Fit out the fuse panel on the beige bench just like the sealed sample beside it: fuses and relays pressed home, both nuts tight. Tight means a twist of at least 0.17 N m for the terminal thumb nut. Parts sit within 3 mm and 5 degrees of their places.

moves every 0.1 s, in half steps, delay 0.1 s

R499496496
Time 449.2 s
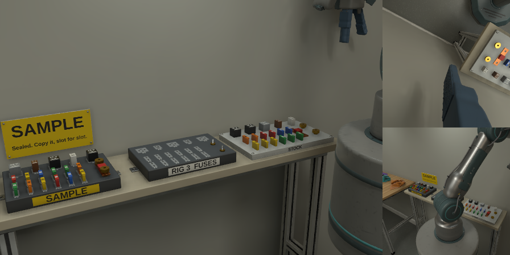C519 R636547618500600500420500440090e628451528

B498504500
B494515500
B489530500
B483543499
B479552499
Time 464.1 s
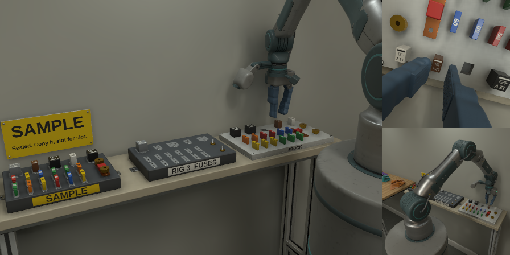C519 R574607593499600500410499456024e586481520

R500496497
hold
hold
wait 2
R495496496
hold
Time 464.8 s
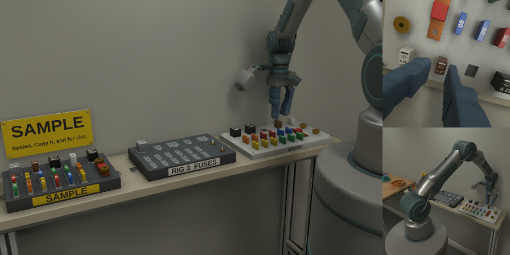C519 R574607593500600500410500456024e586481519

hold
hold
R502502496
R504512495
R504532495
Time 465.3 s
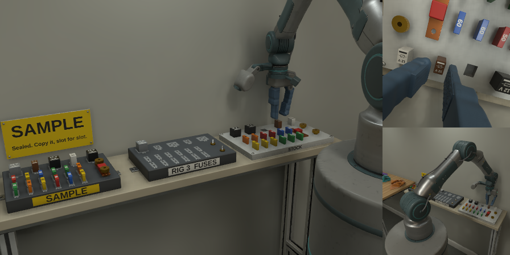C519 R574608592500600501410500456024e586482520

R503546498
R504538499
R506518501500500500500
hold
hold
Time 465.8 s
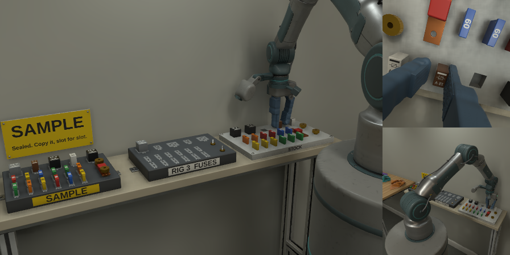C519 R575616593500600500410500456024e586486523

hold
R500498497500500500476
hold
hold
hold
hold
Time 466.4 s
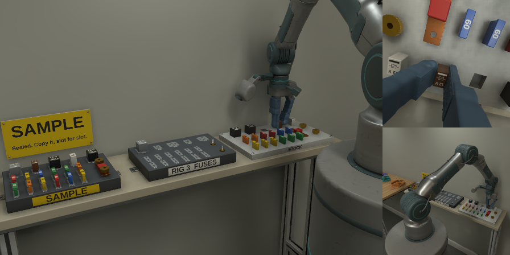C519 R575616593500600500410500456014e586486523

hold
R500452497
R494410495
R470400483
R440434467
R416468458
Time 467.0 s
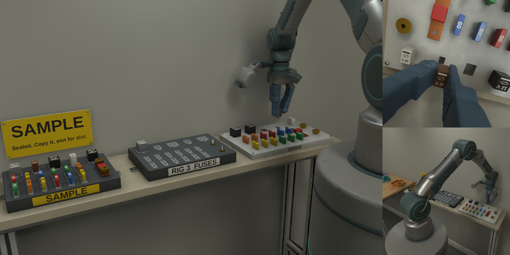C519 R572601591499600501410500456014e584476516

R403488453
R400496450
R401496447
R402496449
R400496450
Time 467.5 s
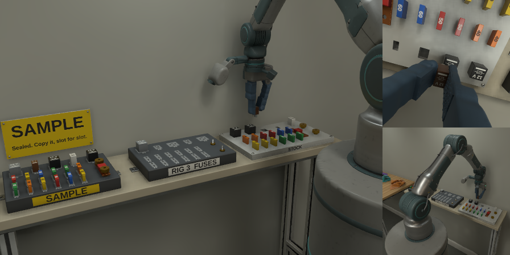C519 R548599579500600500410500456014e571472509

R400498450
R402498449
R402498449
R402496449
R400496450
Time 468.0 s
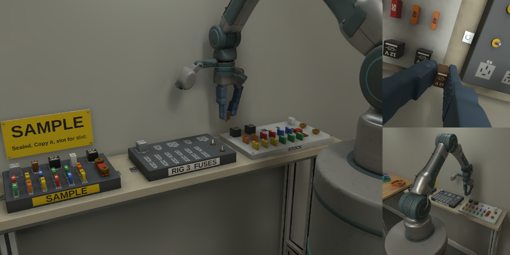C519 R520599565500600500410500456014e558472502

R400498450
R400498450
R403498450
R403496450
R403498450
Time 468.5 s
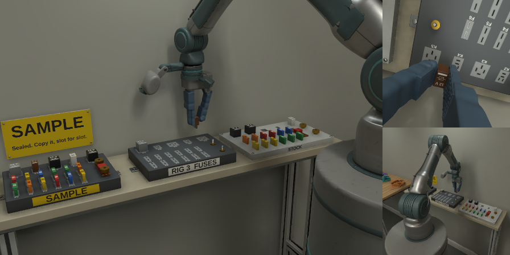C519 R498599553500600500410500456014e545476496

R403498450
R408500454
R427518462
R450536473
R476544485
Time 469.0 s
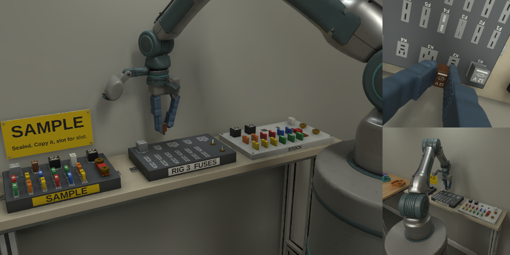C519 R475602542501600500410501456014e534483491

R495536496
R503518500
hold
hold
hold
